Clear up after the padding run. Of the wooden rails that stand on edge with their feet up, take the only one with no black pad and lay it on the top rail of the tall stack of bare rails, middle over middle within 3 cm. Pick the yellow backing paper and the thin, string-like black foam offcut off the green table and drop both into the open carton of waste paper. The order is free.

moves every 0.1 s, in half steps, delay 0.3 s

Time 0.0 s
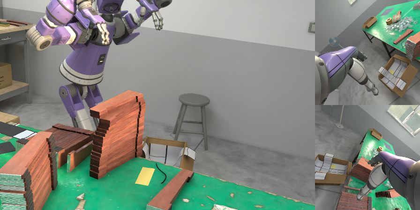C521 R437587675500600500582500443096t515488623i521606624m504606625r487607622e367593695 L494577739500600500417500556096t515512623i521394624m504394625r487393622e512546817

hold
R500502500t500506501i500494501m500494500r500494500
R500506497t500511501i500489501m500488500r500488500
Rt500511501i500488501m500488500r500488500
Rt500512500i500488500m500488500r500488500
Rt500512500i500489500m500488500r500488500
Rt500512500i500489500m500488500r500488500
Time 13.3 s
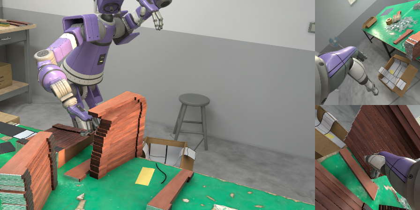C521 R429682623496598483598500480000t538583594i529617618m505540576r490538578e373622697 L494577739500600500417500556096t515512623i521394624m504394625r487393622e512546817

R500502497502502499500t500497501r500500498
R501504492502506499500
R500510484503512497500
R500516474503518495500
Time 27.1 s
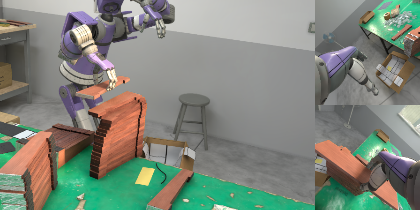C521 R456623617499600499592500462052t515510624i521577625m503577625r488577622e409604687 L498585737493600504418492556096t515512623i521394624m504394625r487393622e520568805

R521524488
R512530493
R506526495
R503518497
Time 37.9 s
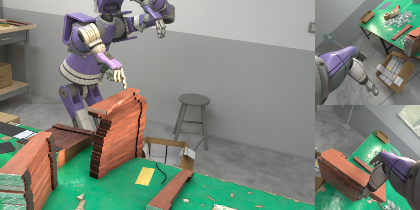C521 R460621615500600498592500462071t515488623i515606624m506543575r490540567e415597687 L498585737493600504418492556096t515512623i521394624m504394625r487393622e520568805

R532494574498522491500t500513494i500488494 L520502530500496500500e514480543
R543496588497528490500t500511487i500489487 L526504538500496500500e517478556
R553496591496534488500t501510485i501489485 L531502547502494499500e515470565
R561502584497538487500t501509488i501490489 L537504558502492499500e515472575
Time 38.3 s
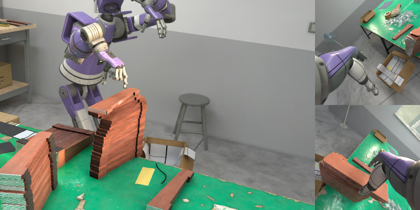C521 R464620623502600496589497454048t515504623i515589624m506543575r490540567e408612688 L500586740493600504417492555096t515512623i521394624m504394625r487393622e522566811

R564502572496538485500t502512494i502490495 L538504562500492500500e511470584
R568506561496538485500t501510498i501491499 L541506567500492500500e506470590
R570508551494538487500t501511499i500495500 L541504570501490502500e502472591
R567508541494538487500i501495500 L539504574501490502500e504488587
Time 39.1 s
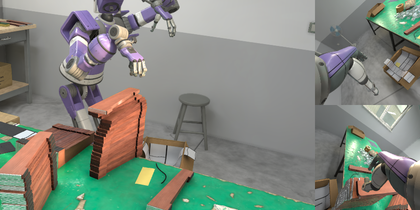C521 R489621649515598484553479418011t517529606i517567608m506543575r490540567e416629695 L515588765493600504411492545096t515512623i521394624m504394625r487393622e526557843

R573516513494540487500t500504500 L532504572502492499500
R574518509494540487500t500502499i500497499 L529504567501492502500
R573518505493538488500t501508497i502491496m500501498r500501498 L526504561501492502500
R571518502493536488500t501502500i500501500m500501501r500500501 L522504552503492500500
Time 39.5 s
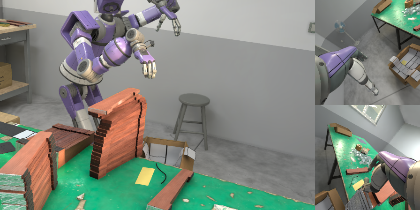C521 R504624653518595477526472407012t517527606i518565608m506543574r490540566e431631700 L522589780494600504408493540096t515512623i521394624m504394625r487393622e527562858

R569516503493536488500t500499501m500500501r500500501 L518502547502494499500
R555514501494528489500t500498501i499505502 L513502536500496500500
R540512501497520493500t500499501 L510502528e491506528
R523506500499510496500 L505500516
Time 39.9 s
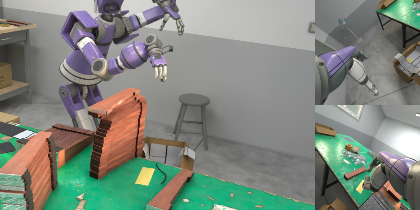C521 R519627654519593468498467405007t518531605i518562606m506544574r490540566e447628708 L527590792493600504406492534096t515512623i521394624m504394625r487393622e526566868

R507500499499504498500
hold
R500502500
hold
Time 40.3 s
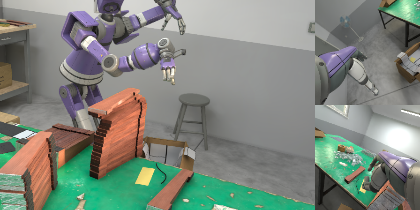C521 R526629654519591463484466407010t518530607i518565607m506543574r490540566e454625712 L529590797493600504406492533096t515512623i521394624m504394625r487393622e525567872

hold
R500506500 L502504499
R499516498e501518502 L502514499e510522490
R499526498501500502500e505534503 L502524499501498502500e517540483
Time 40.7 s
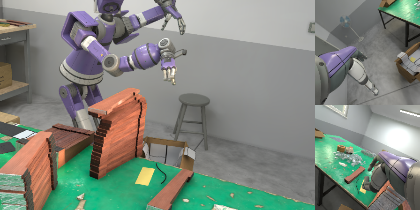C521 R526629654518591463484465408010t518529607i518565607m506543574r490540566e454625712 L529590797493600504406492533096t515512623i521394624m504394625r487393622e525567872

R500536500e509548505 L502534499e520552481
R500538500e511554504 L502536499e517556483
R500546500e509562505 L500546500e519562485
R500552500e508566506 L500552500e517566486
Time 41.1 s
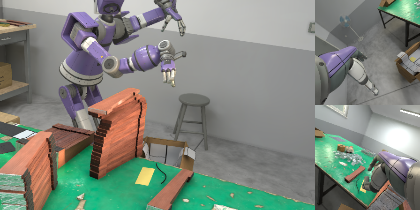C521 R526634654518591464484466407010t518529607i518565607m506543574r490540566e455631712 L529593797492600505406491533096t515512623i521394624m504394625r487393622e528574870

R500550500e508562506 L500552500e515560490
R500548500e507556505 L500546500e511552494
R500538500e507550502 L500538500e506542495
R500536500e508548501 L500538500e505538496
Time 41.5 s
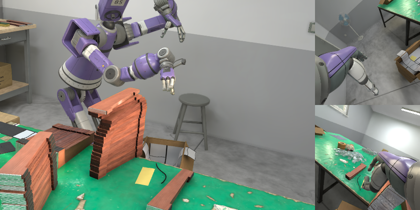C521 R526643654518591463484466407010t518529607i518565607m506543574r490540566e456644714 L530603797492600505406491532096t515512623i521394624m504394625r487393622e531587867

R500540500e507550502 L500542500e504540499
R500544500e507552505 L500544500e504542499
R500540500e505548503 L500542500e504540499
R500540500e505548503 L498540501e504540499
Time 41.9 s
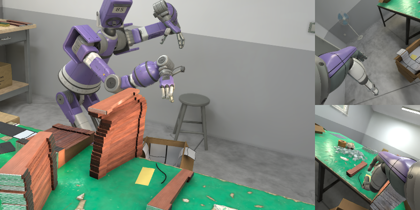C521 R526653654518591463484466407010t518529607i518565607m506543574r490540566e458654714 L530613797492600505406491532096t515512623i521394624m504394625r487393622e533596866

R500542500e505548503 L498542501e503540500
R500544500e505548503 L500542500e503540500
R500542500e505548503 L500542500e504540499
R502540499e507546502 L500542500e504540499
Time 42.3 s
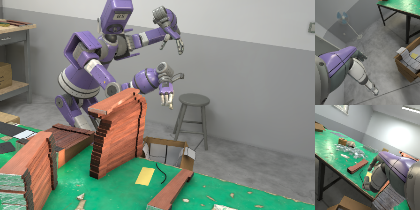C521 R526661654518591463484466407010t518529607i518565607m506543574r490540566e459664715 L529621797492600504406491532096t515512623i521394624m504394625r487393622e533604866

R502542499e505548503 L500542500e504540499
R500542500e505550503 L502542499e504540499
R500544500e505550503 L502542499e504540499
R500542500e507550502 L500542500e504540499
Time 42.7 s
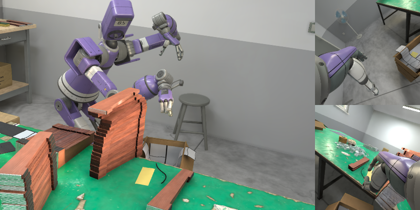C521 R526669654518591463484466407010t518529607i518565607m506543574r490540566e460674716 L529629797492600504406491532096t515512623i521394624m504394625r487393622e534612866

R500542500e508552504 L500542500e504542499
R500544500e508554504 L500546500e506544501
R500548500e508556504 L500548500e506544501
R500546500e508556504 L500546500e507544499
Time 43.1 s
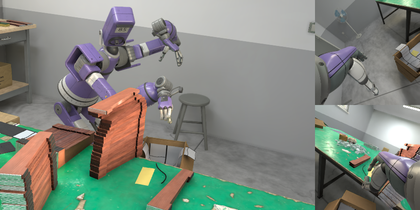C521 R526678653518591463484466407010t518529607i518565607m506543574r490540566e461685716 L530638796492600504406491533096t515512623i521394624m504394625r487393622e535620866

R500542500e509554505 L500544500e506542498
R500542500e512554506 L500542500e506540498
R500540500e512554506 L500542500e504540499
R500538500e514554504 L498538501e506538498
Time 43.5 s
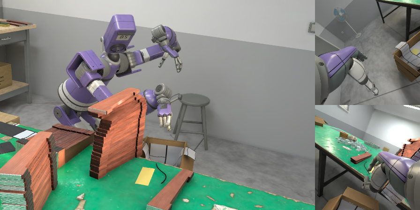C521 R526688654518591463484466407010t518529607i518565607m506543574r490540566e463696717 L530647796492600504406491532096t515512623i521394624m504394625r487393622e537629866

R500530500e517550505 L498530501e505536496
R500520500499500498500e515538506 L498522501499500498500e505528496
R500510500e512522508 L500512500
R498502501e508508509 L498504501
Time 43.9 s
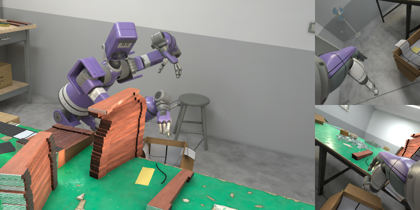C521 R526696654518591463485466407010t518529607i518565607m506543574r490540566e466707718 L529656797492600504406491533096t515512623i521394624m504394625r487393622e538637865

R498502501
hold
hold
R499506493502506499500
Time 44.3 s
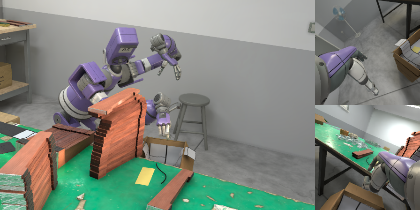C521 R526697654519591463484465407010t518529607i518565607m506543574r490540566e468710719 L529658797493600504406492533096t515512623i521394624m504394625r487393622e538639865

R497510487502512496500
R497516477502522493500
R495522468504530489500
R491524461504534486500
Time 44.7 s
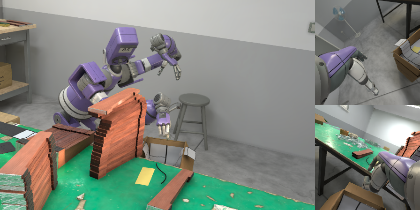C521 R526697653518591463482466408010t518529607i518565607m506543574r490540566e468709719 L529658797493600504406492533096t515512623i521394624m504394625r487393622e538639865

R488526453504536486500
R484526446504538486500
R481526438506538488500
R475522428507534489500
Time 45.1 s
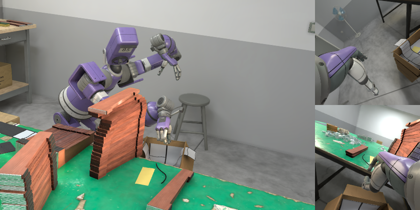C521 R524702646518591462460471413010t518529607i518565607m506543574r490540566e470705718 L529658797493600504406492533096t515512623i521394624m504394625r487393622e538639865

R470518419505530491500
R466514414505524493500
R464510418505518496500
R470506434505512496500
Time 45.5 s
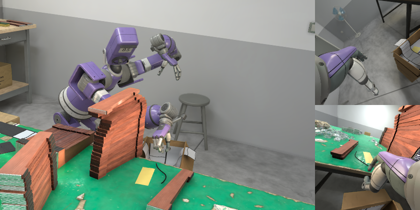C521 R520707633515591461438478425010t518529607i518565607m506543574r490540566e472695712 L529658797493600504406492533096t515512623i521394624m504394625r487393622e538639865

R481504454503508497500
R490502475
hold
hold
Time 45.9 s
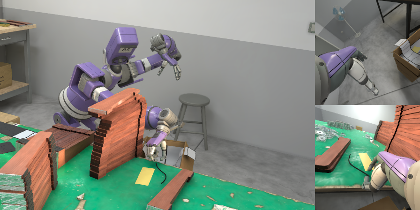C521 R513709618513592462428483433010t518529607i518565607m506543574r490540566e471682704 L529658797493600504406492533096t515512623i521394624m504394625r487393622e538639865

hold
hold
R501506502
R501512502502500499500
